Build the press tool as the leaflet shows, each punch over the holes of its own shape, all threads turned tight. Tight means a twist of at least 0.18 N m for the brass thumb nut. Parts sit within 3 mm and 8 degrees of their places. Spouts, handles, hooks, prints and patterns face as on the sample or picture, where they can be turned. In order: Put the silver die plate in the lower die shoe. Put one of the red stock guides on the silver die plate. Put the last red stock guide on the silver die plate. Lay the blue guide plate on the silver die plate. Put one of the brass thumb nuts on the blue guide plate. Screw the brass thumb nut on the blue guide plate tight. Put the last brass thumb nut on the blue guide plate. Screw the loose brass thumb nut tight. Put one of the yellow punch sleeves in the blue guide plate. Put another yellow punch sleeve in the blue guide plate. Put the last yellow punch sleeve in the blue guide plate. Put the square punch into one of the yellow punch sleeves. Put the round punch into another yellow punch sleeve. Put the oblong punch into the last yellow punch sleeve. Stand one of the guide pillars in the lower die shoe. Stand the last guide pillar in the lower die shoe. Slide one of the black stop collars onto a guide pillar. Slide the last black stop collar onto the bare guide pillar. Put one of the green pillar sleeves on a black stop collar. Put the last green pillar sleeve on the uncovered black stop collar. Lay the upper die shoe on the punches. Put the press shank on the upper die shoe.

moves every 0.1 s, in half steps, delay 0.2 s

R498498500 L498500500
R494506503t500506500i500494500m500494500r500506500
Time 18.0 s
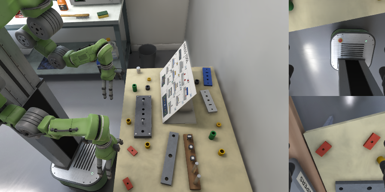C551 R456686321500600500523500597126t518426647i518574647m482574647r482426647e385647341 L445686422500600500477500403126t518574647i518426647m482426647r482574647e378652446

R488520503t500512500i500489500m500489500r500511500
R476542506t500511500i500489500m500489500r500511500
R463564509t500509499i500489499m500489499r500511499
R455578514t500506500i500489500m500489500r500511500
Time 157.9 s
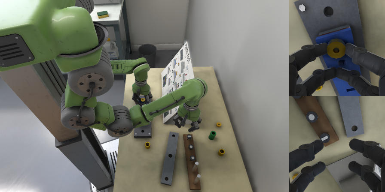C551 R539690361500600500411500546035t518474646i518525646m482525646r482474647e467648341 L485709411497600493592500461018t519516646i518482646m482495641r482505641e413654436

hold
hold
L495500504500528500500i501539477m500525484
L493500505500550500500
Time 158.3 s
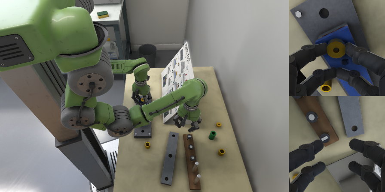C551 R538690361500600500411500546035t518474646i518525646m482525646r482474647e467648341 L484709411496600493588500453018t520516646i518482646m482495641r482505641e413654436

L493498505501538498500i501539477
Lt498473486i501539477
L499500502i502539477
Li502539477
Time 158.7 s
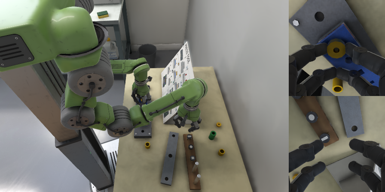C551 R538690361500600500411500546035t518474646i518525646m482525646r482474647e467648341 L483709412495600494575500434018t520516646i518482646m482495641r482505641e412653436

L499498502500506500500i502539477
L495498504500528500500i502539477
L495500506500548500500i502539477
L495500504500538500500i502539477
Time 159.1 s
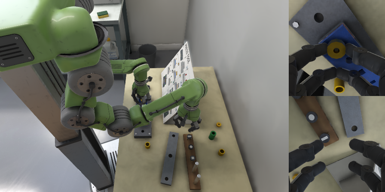C551 R538690361500600500411500546035t518474646i518525646m482525646r482474647e467648341 L483709412495600494574500432018t519516646i518482646m482495641r482505641e412653436

Li502539477
Li502539477
Li502539477
L497498501501506498500i503539477
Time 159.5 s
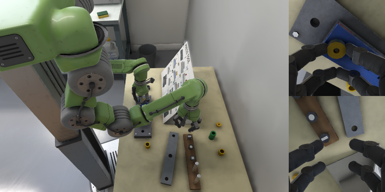C551 R538690361500600500411500546035t518474646i518525646m482525646r482474647e467648341 L483709413494600495556500417018t519516646i518482646m482495641r482505641e412652436

L497498505501528498500i503539477
L496500507500548500500i503539477
L496500507500538500500i503540477
Li503538477
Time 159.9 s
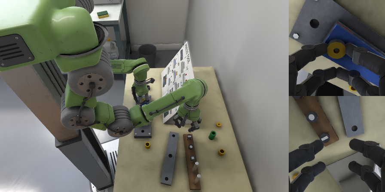C551 R539690361500600500411500546035t518474646i518525646m482525646r482474647e467648341 L482709413494600496549500413018t519516646i518482646m482495641r482505641e412652437

Li503537478
Li503537478
L490498497t499479490i503529485m500520489r500481489
Lt500493497i501511496m500507497r500493497
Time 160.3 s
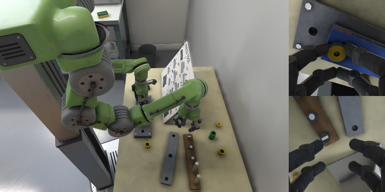C551 R539690361500600500411500546035t518474646i518525646m482525646r482474647e467648341 L483709414494600497534500406016t519515646i518484645m482495641r482505641e412651436

Lt500501500i500500501m500499500r500501500
Lt500501500i500499500
L492498498t500501500i500499500m500499500r500501500
Lt500501499i500498499m500498499r500502499
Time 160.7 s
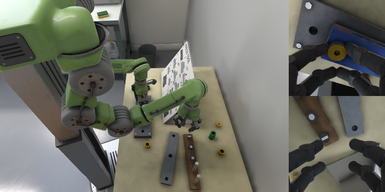C551 R539690361500600500411500546035t518474646i518525646m482525646r482474647e467648341 L483709414494600497534500406020t519518646i518482646m482493642r482506642e412651436

L496500498500496500500t499504499i500495499m500492501r500508501
L498500495500478500500t499505500i500494500m500489503r500512503
L501500494500456500500t499505501m500488504r500512504
L504500493500438500500t500502501i500499501m500491503r500509503
